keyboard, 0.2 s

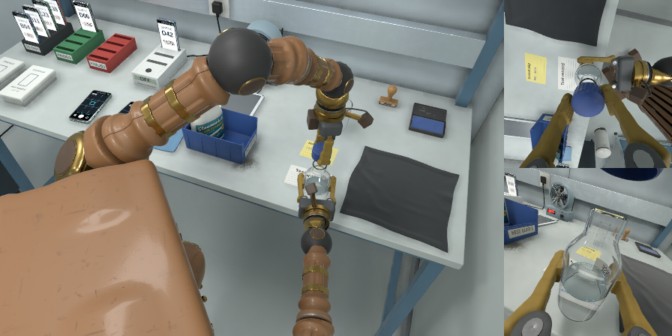R 171 816 672, 13 13 98, 99 0 -13, 69. L 168 688 663, 0 100 0, 5 0 -100, 44. Camera 892, 0 75 66, 100 0 0

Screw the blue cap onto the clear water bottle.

R> x10 L> f16 x9
